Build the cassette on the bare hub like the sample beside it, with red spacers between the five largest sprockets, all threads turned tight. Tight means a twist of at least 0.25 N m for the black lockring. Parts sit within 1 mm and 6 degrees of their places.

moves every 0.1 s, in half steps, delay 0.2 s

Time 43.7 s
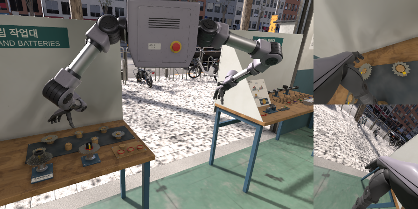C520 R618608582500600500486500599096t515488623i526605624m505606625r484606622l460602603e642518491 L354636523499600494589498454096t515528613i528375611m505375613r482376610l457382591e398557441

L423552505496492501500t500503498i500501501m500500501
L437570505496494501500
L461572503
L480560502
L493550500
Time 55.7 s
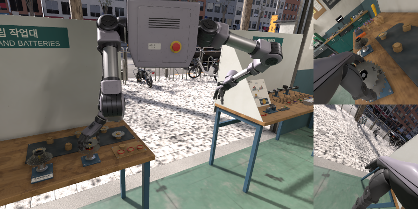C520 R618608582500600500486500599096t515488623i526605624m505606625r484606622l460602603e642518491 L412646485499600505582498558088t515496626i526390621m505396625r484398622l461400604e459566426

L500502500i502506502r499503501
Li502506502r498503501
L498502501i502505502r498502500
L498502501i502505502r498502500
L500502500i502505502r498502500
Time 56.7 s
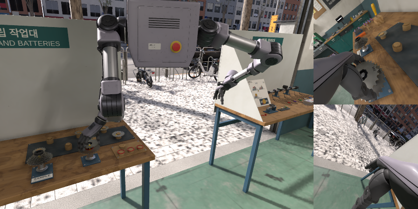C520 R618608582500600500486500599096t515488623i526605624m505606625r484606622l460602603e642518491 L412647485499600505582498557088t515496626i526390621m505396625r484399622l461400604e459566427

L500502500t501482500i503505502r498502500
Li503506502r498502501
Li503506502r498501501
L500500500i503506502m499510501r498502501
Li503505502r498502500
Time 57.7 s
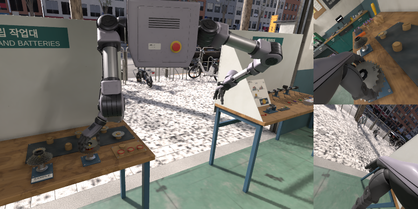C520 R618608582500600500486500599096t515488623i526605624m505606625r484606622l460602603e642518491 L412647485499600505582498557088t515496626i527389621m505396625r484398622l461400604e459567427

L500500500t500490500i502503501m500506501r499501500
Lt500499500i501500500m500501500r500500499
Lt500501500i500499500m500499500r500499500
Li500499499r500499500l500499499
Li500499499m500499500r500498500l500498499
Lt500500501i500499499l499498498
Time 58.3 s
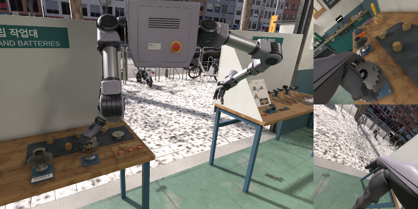C520 R618608582500600500486500599096t515488623i526605624m505606625r484606622l460602603e642518491 L412648485499600505582498557092t515498625i527388621m505394625r484398622l461400604e459567427

Lt500503500i501495497m500496498r500495499l499495497
Lt500513498i501492495m500492496r499492497l498492495
Lt500521493i501489492m500488493r499489495l498489493
Lt500522492i501488491m500489493r499489493l498489491
Lt500518492i501489491m500491493r499489493
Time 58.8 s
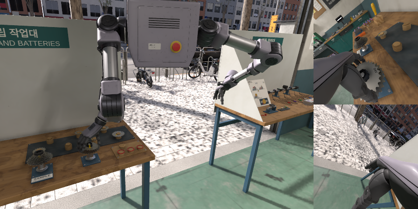C520 R618608582500600500486500599096t515488623i526605624m505606625r484606622l460602603e642518491 L412647485499600505582498557096t515506625i527382617m505388622r484391620l459392599e459567427

Li501494495m500496497
Lt500506497i500499498l499496496
Li500502501
Li500502502l499498498
Li500502502
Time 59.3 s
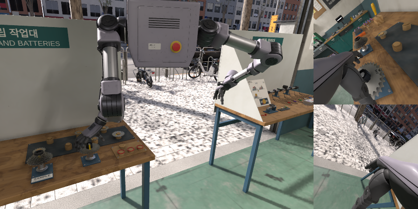C520 R618608582500600500486500599096t515488623i526605624m505606625r484606622l460602603e642518491 L412647485499600505582498558096t515528616i529371607m505378615r482378612l457384593e459567427

Li500503503l500501500
hold
L500496500i500503503
L500488500i500503502
L500474500i500503502l499497497
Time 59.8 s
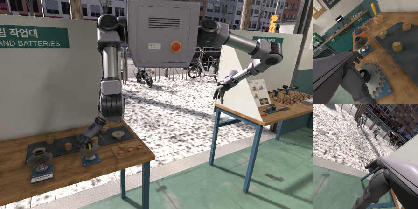C520 R618608582500600500486500599096t515488623i526605624m505606625r484606622l460602603e642518491 L412647485499600505582498558096t515528615i528375611m505378615r482378612l458386594e459567427

L500456500i500503502
L500452500
L500460500
L500476500
hold
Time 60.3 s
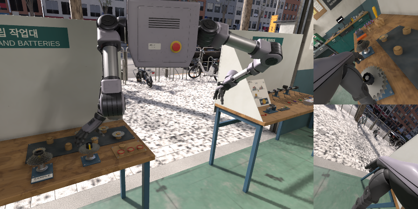C520 R618608582500600500486500599096t515488623i526605624m505606625r484606622l460602603e642518491 L412638485499600505582498557096t515529615i528379614m505378615r482378612l457385594e460564424

hold
Ll500499499
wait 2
B500498501
B501491506
B503480513
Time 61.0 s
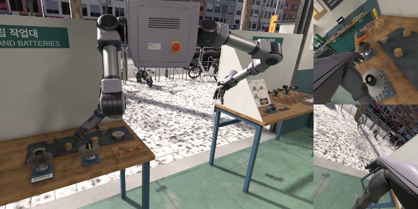C520 R618608582500600500486500599096t515488623i526605624m505606625r484606622l460602603e643518491 L412636485499600505582498558096t515529615i528379614m505378615r482378612l458386594e461564424

B506468520
B508458525
B510449531
B511443536
B512438540
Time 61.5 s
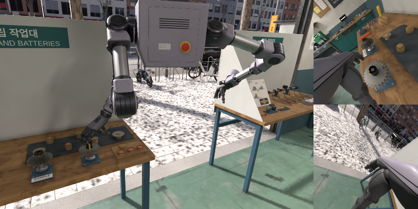C520 R625608594500600500480500598096t515488623i526605624m505606625r484606622l460602603e658518507 L425636484499600505578498563096t515529615i528379614m505378615r482378612l458386594e481564426

B512435541
B513434541
B513434541
B512438539
B511443537
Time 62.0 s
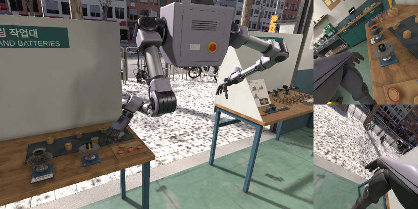C520 R639608623500600500465500594096t515488623i526605624m505606625r484606622l460602603e684518543 L457636484498600505568498574096t515529615i528379614m505378615r482378612l457386594e522564436

B510448533
B508458527
L496498498 B506466521
B504478514
B502489507
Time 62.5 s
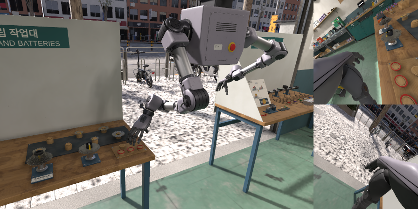C520 R646608648500600500454500589096t515488623i526605624m505606625r484606622l460602603e699518572 L483636488497600504558498581096t515529615i528379614m505378615r482378612l457385594e550564447

hold
hold
hold
hold
hold
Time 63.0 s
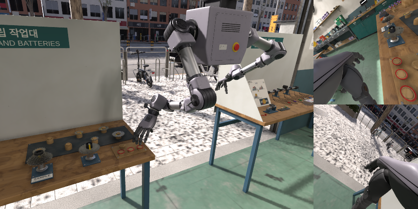C520 R646608652500600500453500588096t515488623i526605624m505606625r484606622l460602603e701518575 L486636489497600504557498582096t515529615i528379614m505378615r482378612l457385594e553564448

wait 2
Lt500498501i500503503m500501501r500503501
Lt500493504i499507506m500505504r502522504l502509506
Lt500488506i499512508m500511507r506566492l509540512
Lt500486506i499513507m500513508r506575465l514570493
Lt500490504i499509505m500511506r504553453l513565461
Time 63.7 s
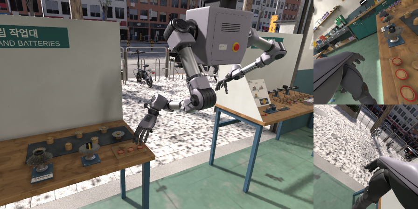C520 R646608652500600500453500588096t515488623i526605624m505606625r484606622l460602603e701518575 L486636489497600504557498582096t515522619i527385619m505383619r485406616l460398603e553564448

Lr501520465l507536456
hold
Lr500501494
Lt500497501i500503501m500501500r500500495l500500495
L488500504t500492501i499507501m500505500
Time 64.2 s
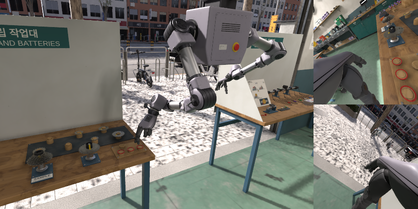C520 R646608652500600500453500588096t515488623i526605624m505606625r484606622l460602603e701518575 L486636489497600504557498582096t515512623i526394624m505394625r489460570l473463563e553564448

L467500509497498500500t500489501i499509501m500508500
L439500514494496499500t500488500i499510500m500510500
L416500520494496499500t500489500i499510500m500511500
L403508522494496499500t500489500i499510500m500511500
L401522523496496498500t500493500i499511500m500511500
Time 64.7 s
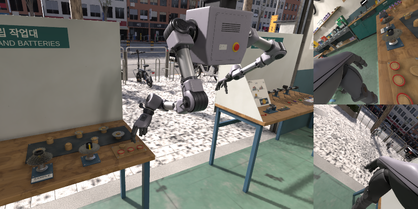C520 R646608652500600500453500588096t515488623i526605624m505606625r484606622l460602603e701518575 L475636492498600501555500584076t515498624i525407625m505405625r489460566l473463559e539569450

L412544521496498498500t500493500i500505500m500511500
L431566517i500505500m500505500
L452576512t499500500i500501500m500501500
L470566506t500494500i500504500m500502500r500500499
L485556503t500499500i500501500m500502500r500501500
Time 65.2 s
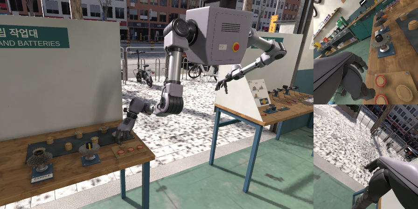C520 R646608652500600500453500588096t515488623i526605624m505606625r484606622l460602603e701518575 L454649497499600498553502585056t515489624i524418625m505417625r489460566l473463559e519575460

L496542501t500495500i500503500m500503500r500500499
L500528500t500501500i500501500m500501500r500500501
Li500500499
Li500499500
hold
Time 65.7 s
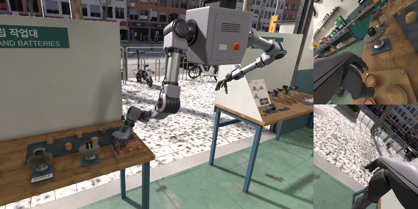C520 R646608652500600500453500588096t515488623i526605624m505606625r484606622l460602603e701518575 L452659497499600499553502584051t515486624i523420625m505419625r489460566l473463559e517577465

hold
L500506500498498501500
L500512500
L500516500
L500516500
L500516500
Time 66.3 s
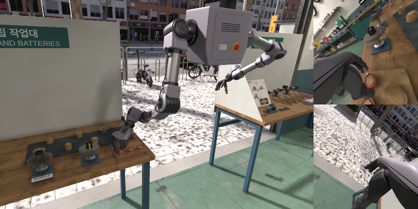C520 R646608652500600500453500588096t515488623i526605624m505606625r484606622l460602603e701518575 L452661497498600498553503585052t515487624i524419625m505419625r489460566l473463559e517578467

L500514500
L500508500
hold
L500500500
hold
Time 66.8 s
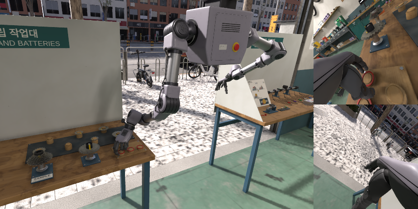C520 R646608652500600500453500588096t515488623i526605624m505606625r484606622l460602603e701518575 L452664497498600498553503585052t515487624i524419625m505419625r489460566l473463559e517578468

hold
Lt500496500i500503500m500503500
Lt500495500i499507500m500507500
Lt500495500i500505500m500505500
Lt500496500i500505500m500505500
Lt500496500i500505500m500504500
Lt500496500m500504500
Lt500499500i500501500m500500501
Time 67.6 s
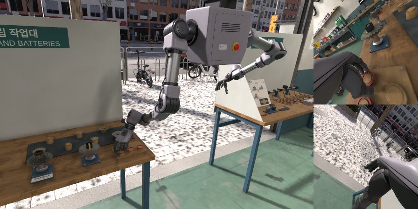C520 R646608652500600500453500588096t515488623i526605624m505606625r484606622l460602603e701518575 L452664497498600498553503585040t515481624i523426626m505427625r489460566l473463559e517578468

Lt500495499i500502499m500501499r500500498
Lt501490498i500504499m500503499r500500497l500500498
hold
Li500505499m500505499r500500497l500500497
Li500506499r500500497
Ll500500498
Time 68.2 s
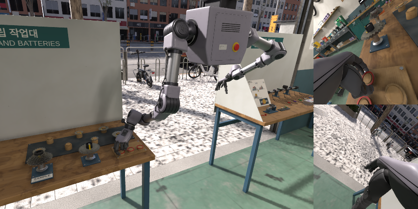C520 R646608652500600500453500588096t515488623i526605624m505606625r484606622l460602603e701518575 L452664497498600498553503585037t515479624i523427625m505427625r489460564l473463558e517578468

Lr500500497l500500498
hold
L500490500r500499497l500499498
L500472500
L493448497
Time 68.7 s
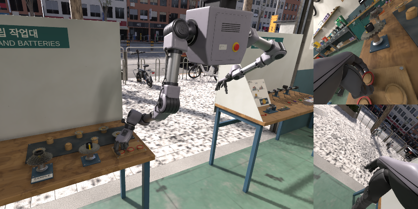C520 R646608652500600500453500588096t515488623i526605624m505606625r484606622l460602603e701518575 L452663497498600498553503585037t515480624i523427625m505428625r489460559l473463554e517578468

L484424494500502500500r500499498l500499498
L470412489500506500500
L457412484499510498500
L441426478499514498500r500499499l500499499
L424446475500522500500
